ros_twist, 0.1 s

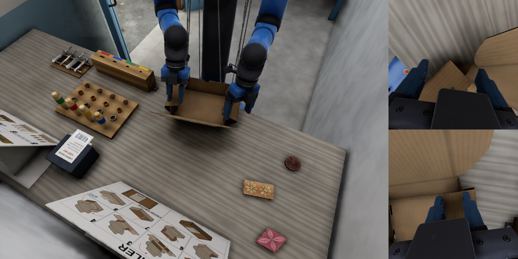R 449 -110 111, 36 -2 -93, -4 -100 0, 33. L 474 127 105, 23 -5 -97, 53 -83 17, 84. Base. Camera 960 52 770, -50 -9 -86, -16 99 -1

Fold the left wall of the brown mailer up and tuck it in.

right_twist: {linear: {x: 0.000, y: 0.000, z: 0.000}, angular: {x: 0.02, y: 0.01, z: 0.01}}
right_gripper: {position: 0.070}
left_twist: {linear: {x: 0.000, y: 0.000, z: 0.000}, angular: {x: 0.00, y: 0.00, z: 0.00}}
left_gripper: {position: 0.084}
cmd_vel: {linear: {x: 0.000, y: 0.000}, angular: {z: 0.00}}
